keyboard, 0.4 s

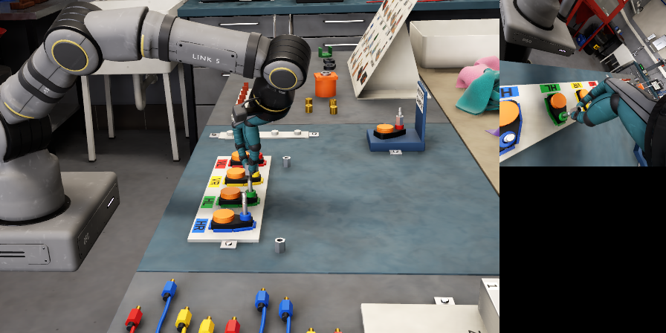R -16 394 1014, 0 100 0, -48 0 88, 3, tips 13 28 105, 13 50 105, 6 38 53. Base. Camera 469, -1 37 93, 100 4 0

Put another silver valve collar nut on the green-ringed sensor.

> f25 x3
